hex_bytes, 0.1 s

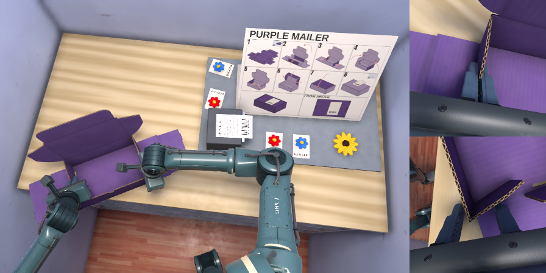R -182 999 186, -24 97 -6, -30 -1 95, 44. L -419 1001 180, -24 76 60, 93 1 36, 3. Base. Camera 1026, 0 95 31, 100 1 0

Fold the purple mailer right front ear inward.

8767E27F38037DF7DFEC7800800800800800800FDA800800800
